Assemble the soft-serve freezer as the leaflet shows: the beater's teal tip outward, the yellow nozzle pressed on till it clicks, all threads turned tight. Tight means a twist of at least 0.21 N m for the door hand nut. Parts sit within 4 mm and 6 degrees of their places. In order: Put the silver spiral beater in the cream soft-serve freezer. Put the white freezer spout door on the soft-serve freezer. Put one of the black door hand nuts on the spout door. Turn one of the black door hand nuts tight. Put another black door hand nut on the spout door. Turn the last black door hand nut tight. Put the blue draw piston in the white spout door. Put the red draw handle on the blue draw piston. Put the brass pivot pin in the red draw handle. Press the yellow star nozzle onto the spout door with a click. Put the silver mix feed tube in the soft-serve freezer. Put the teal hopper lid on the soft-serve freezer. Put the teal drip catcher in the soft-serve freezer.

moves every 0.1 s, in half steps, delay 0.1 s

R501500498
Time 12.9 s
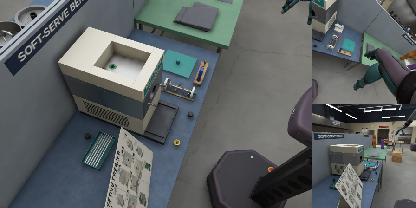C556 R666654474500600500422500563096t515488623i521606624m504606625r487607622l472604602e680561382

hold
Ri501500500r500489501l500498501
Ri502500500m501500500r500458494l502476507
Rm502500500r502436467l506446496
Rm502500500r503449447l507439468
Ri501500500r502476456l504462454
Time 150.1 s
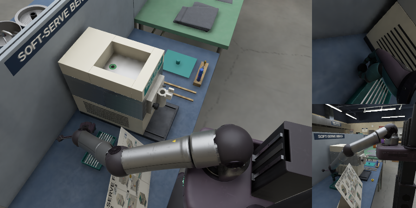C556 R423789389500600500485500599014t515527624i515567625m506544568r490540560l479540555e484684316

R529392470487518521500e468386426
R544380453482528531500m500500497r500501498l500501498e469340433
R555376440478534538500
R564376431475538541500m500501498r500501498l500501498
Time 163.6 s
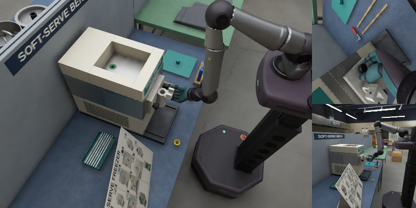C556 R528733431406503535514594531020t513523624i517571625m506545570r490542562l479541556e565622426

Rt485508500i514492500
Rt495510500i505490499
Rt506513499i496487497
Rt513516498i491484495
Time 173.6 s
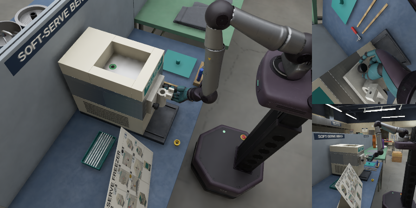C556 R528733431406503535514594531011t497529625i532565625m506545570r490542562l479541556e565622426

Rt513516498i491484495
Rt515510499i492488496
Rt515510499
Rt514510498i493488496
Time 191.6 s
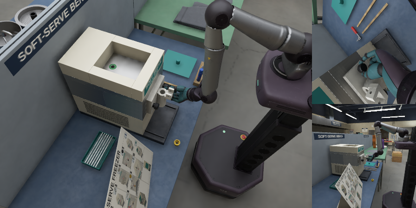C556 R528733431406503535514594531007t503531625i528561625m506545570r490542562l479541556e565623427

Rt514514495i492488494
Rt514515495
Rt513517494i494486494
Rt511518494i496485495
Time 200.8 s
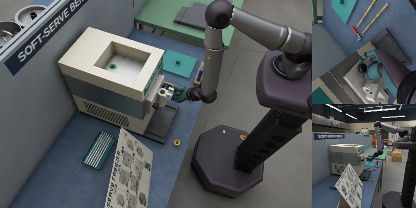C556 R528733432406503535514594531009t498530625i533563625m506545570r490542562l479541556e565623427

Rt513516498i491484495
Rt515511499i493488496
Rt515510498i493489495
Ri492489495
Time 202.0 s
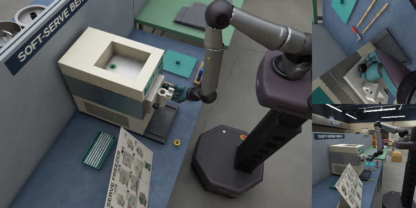C556 R528733431406502535514594531014t515526625i516566625m506545570r490542562l479541556e565623427

Rt500496500
Rt495498500i505503500
Rt487502500i512499500
Rt482507500i516494500
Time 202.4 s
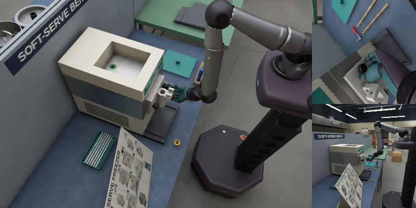C556 R528733432406503535514594531021t514522624i517571625m506545570r490542562l479541556e565623427

Rt484508500i514492500
Rt494510500i505490499
Rt506514499i496487497
Rt513517498i491484495
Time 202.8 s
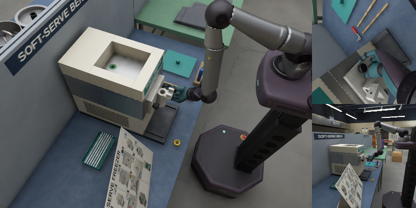C556 R528733432406503535514594531007t497532625i532562625m506545570r490542562l479541556e565623427

Rt515511499i492488496
Rt515510499
Rt515511498
Rt515512497i493488495
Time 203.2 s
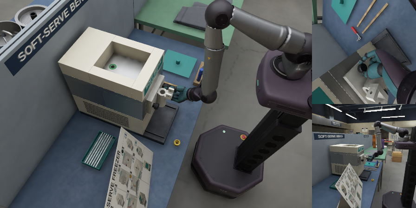C556 R528733431406503535514594531007t502531625i528562625m506545570r490542562l479541556e565623427

Rt515513496i492487495
Rt515515495i492487494
Rt515516494i494486494
R502498501t514518494i496484494
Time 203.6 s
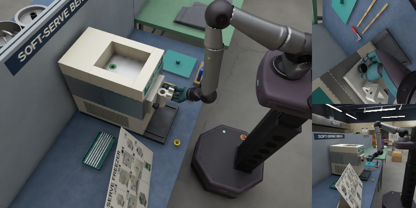C556 R528733432406503535514594531013t507527625i521565625m506545570r490542562l479541556e565623427

hold
Rt506500500i497500500
Rt504498500i498503500
Rt502496500i498504500
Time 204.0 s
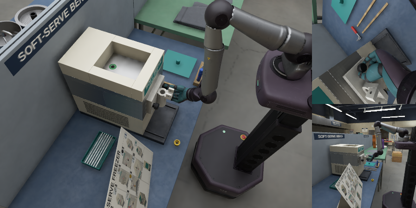C556 R527733431406503535514594531016t515525625i515568625m506545570r490542562l479541556e565623427

Rt499498500i502503500
Rt490500500i509500500
Rt483505500i515496500
Rt483508499i516492499
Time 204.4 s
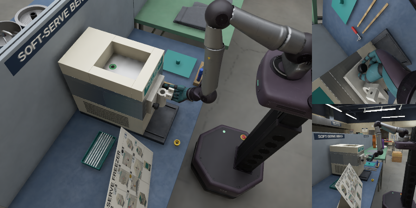C556 R528733432406503535514594531020t510523625i521571626m506545570r490542562l479541556e565623427

Rt491510499i509491499
Rt502512499i500489498
Rt510515499i492485497
Rt513516498i491485495
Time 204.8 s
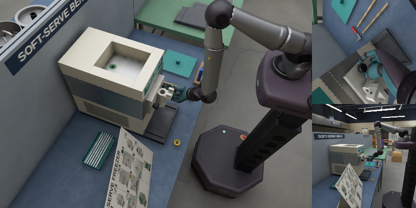C556 R528733431406503535514594531005t499533624i532560624m506545570r490542562l479541556e565623427

Rt514510499i492488496
Rt515511499
Rt515511498i493488495
Rt514513496i492488494
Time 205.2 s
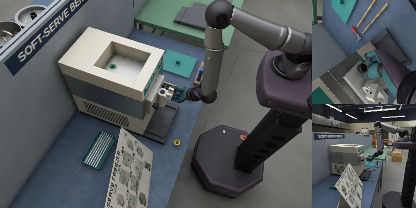C556 R528733431406503535514594531008t503531625i528561625m506545570r490542562l479541556e565623427

Rt514514495i492487494
Rt514515494i493486494
Ri495485495
Rt511518494
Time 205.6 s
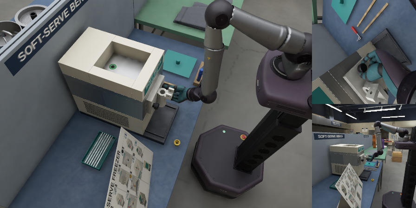C556 R527733431406503535514594531013t511527624i520566625m506545570r490542562l479541556e565623427

Ri499484495
Rt503498500i498502500
Rt501495500i498505500
Rt499495500i499505500
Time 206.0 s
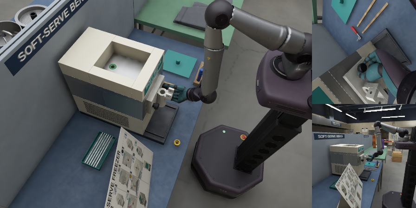C556 R527733431406503535514594531015t516526624i515567625m506545570r490542562l479541556e565623427

Rt493498500i506503500
Rt485503500i513498500
Rt483507500i517493500
Rt487509500i512491500
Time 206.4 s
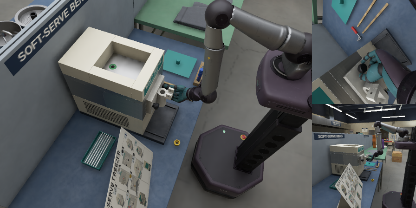C556 R528733432406503535514594531018t506524625i524570625m506545570r490542562l479541556e565623427

Rt497511500i503490499
Rt507514499i494486497
Rt513516498i491484495
Rt515511499i493488496
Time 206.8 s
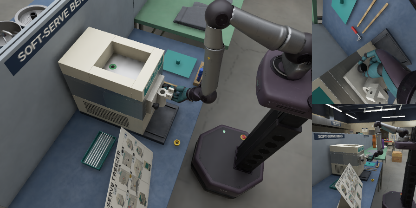C556 R528733431406502535514594531004t499533625i530560625m506545570r490542562l479541556e565623427

hold
Rt514511498i493489495
Rt514512496i492488494
Rt514513495i492488494
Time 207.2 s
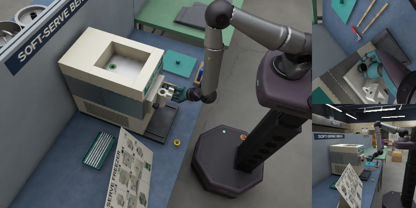C556 R528733431406503535514594531008t504531625i528562625m506545570r490542562l479541556e565623427

Rt514515495i493487495
Rt513516495i494486495
R504498502t512517495i495485495
Rt511518494
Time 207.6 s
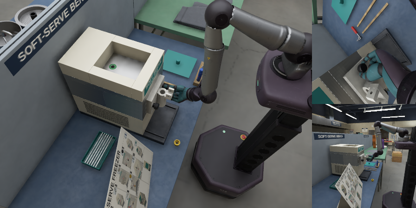C556 R527733431406503535514594531013t511527625i519565625m506545570r490542562l479541556e565623427

Rt504500499i497502500
Rt502497499i499505500
Rt501496500i499505500
Rt496497500i503503500
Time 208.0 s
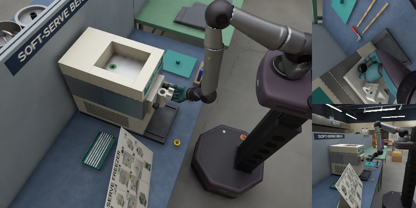C556 R528733432406503535514594531017t516524624i515569625m506545570r490542562l479541556e565623427

Rt489500500i511500500
Rt483505500i516495500
Rt483509500i515492500
Rt492510500i507491499
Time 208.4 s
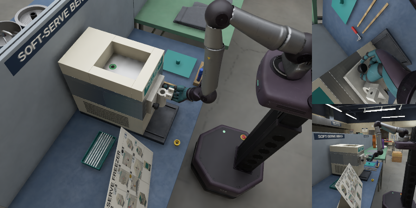C556 R528733432406503535514594531017t503525625i528568625m506545570r490542562l479541556e565623427

Rt504513499i498488498
Rt512516498i492484496
Rt515511499i492487496
Ri493488496
